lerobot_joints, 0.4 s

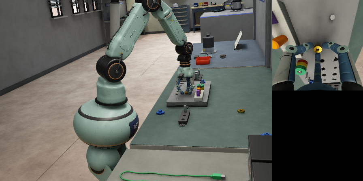R joints -44 27 116 -10 33 -89, 299 303 29, -1 -1 -100, -78 63 0, 32, tips 0 -24 146, 20 12 146, -21 12 146. Torso joints 282. Base. Camera 515 -1375 572, -28 92 -29, 96 26 -11
{"j1.pos": -43.7, "j2.pos": 26.6, "j3.pos": 116.0, "j4.pos": -9.7, "j5.pos": 32.9, "j6.pos": -89.3, "grip.pos": 22, "thumb_x.pos": 0.0, "thumb_y.pos": -23.8, "thumb_z.pos": 146.3, "index_x.pos": 20.4, "index_y.pos": 12.0, "index_z.pos": 146.3, "middle_x.pos": -20.8, "middle_y.pos": 12.3, "middle_z.pos": 146.3, "t1.pos": 281.5, "forward.pos": 0.0, "left.pos": 0.0, "turn_left.pos": 0.0}

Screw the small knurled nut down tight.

{"j1.pos": -43.7, "j2.pos": 26.5, "j3.pos": 116.3, "j4.pos": -9.7, "j5.pos": 32.5, "j6.pos": -138.5, "grip.pos": 22, "thumb_x.pos": 0.0, "thumb_y.pos": -23.8, "thumb_z.pos": 146.3, "index_x.pos": 20.9, "index_y.pos": 12.4, "index_z.pos": 146.3, "middle_x.pos": -20.9, "middle_y.pos": 12.4, "middle_z.pos": 146.2, "t1.pos": 281.5, "forward.pos": 0.0, "left.pos": -0.1, "turn_left.pos": 0.0}
